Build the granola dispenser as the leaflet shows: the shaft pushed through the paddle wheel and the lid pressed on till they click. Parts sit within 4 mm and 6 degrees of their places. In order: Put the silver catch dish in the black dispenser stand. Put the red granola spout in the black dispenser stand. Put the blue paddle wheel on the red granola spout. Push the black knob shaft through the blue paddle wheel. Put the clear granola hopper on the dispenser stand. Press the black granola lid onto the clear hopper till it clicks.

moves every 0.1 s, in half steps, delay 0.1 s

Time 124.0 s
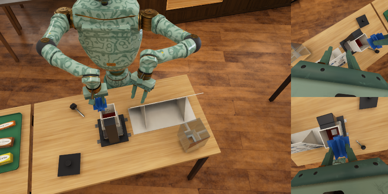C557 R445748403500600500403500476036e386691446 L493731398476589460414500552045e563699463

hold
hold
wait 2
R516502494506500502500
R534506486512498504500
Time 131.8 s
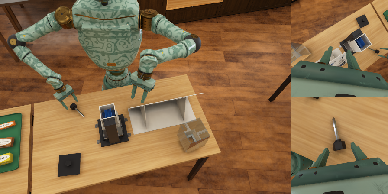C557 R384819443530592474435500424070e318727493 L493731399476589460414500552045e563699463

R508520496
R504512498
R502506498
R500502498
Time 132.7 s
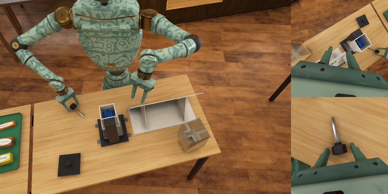C557 R386824442530592474435500424050e320731491 L493731399476589460414500552045e563699463

R500498500500500500490
R500494500500500500490
R506466500498502500490
R516438500498504498500
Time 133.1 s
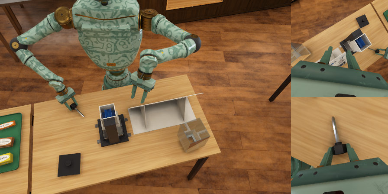C557 R386820442530591473434499425042e320729491 L493731398476589460414500552045e563699463

R546434496498512498500
R576444489498520496500
R592450485496526496500
R596452489494526496500
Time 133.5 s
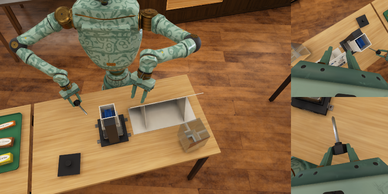C557 R398809440529590468426500433042e321729489 L493731399476589460414500552045e563699463

R594448497494526496500
R590444505494528496500e559524437
R586440513494528496500
R584438517494526496500
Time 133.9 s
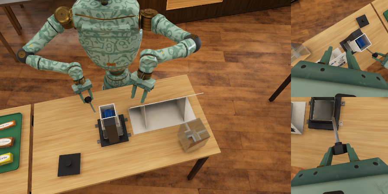C557 R420795440523588458412499452042e336737472 L493731399476589460414500552045e563699463

R578438525494526496500
R572438527494526498500
R568440521494524498500
R560448513496520498500e595484445
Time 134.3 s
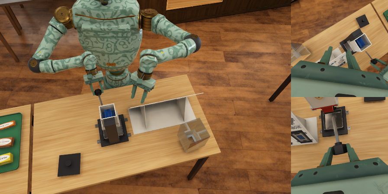C557 R437782445516585450405500469042e356740459 L493731399476589460414500552045e563699463

R542466496498514500500e564480463
R522484482498508500500e530488484
R508494482
R502498488
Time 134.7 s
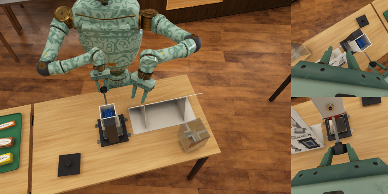C557 R443777443513585448403500476042e365737454 L494731398476589460414500552045e563699463

hold
R500500498
hold
hold
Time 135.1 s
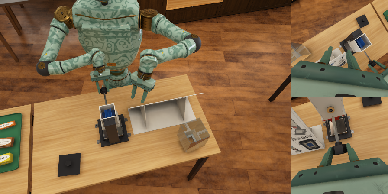C557 R443777442513584448403500476042e365737454 L493731399476589460414500552045e563699463

hold
R504498496
R506498490
R508498488
R506498488
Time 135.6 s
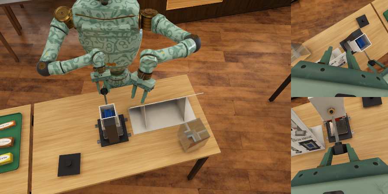C557 R444777440513585448403500476042e366737454 L494731399476589460414500552045e563699463

R506498482
R508498476
R508498472
R506498474
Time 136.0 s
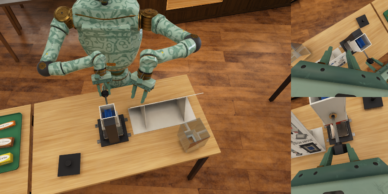C557 R446777435513585448403500476042e367737453 L493731399476589460414500552045e563699463

R504498484
hold
hold
hold
R504498480
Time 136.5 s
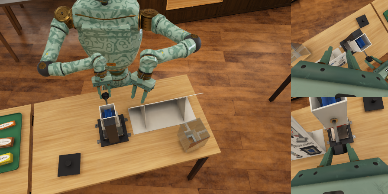C557 R446777433513584448403500476042e367737453 L493731399476589460414500552045e563699463

R510498460
R512498452
R512498452
R512498454
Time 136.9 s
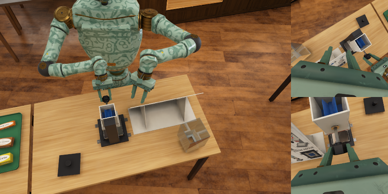C557 R448777426513585448403500476042e368736453 L493731398476589460414500552045e563699463

R512498454
R510498462
R508498470
R506498478
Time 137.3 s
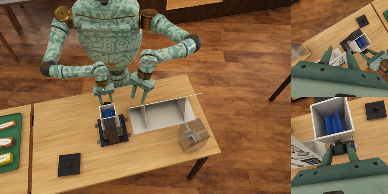C557 R451777416513585449403500476042e371735452 L493731399476589460414500552045e563699463

R506498474
R506498474
R506498476
R504498484
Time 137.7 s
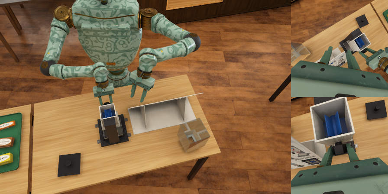C557 R451777416512586450403500476043e372735451 L493730400476588460414500552045e562699463

R502498494
R500498502
R500498508
R500498508
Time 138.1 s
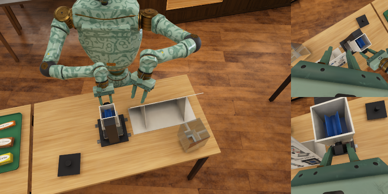C557 R451777416513585449403500476042e371736451 L494731398476589460414500552045e563699463

hold
hold
R500500508500500500522 L500498502500500500495
hold
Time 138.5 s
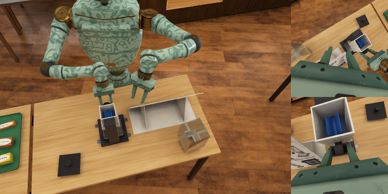C557 R451777416513585448403500476050e371736452 L494731398476589461414500552045e563699463

hold
hold
R496494516 L518512494500492500500
R488484542 L554532485502478500500
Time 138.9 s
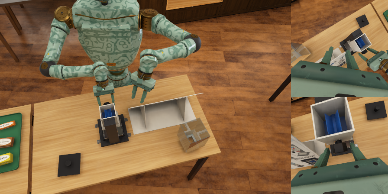C557 R450777418513585448403500476064e370736452 L495732398477589460413500550040e563699464

R469484554 L578544479506468500500
R446496547 L586548477506464498500
R422508535 L584548475504464498500
R408516525 L582548475504464498500
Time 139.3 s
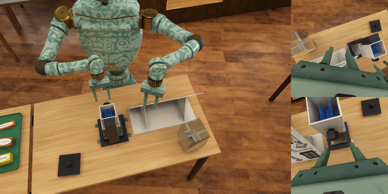C557 R442775427513584448403500476064e364735454 L511741393486590459404499529040e567702467

R404522513 L584548477506464500500
R404528503 L586548477504466500500
R410532489 L586548477504466498500
R416536471 L584548477504464498500
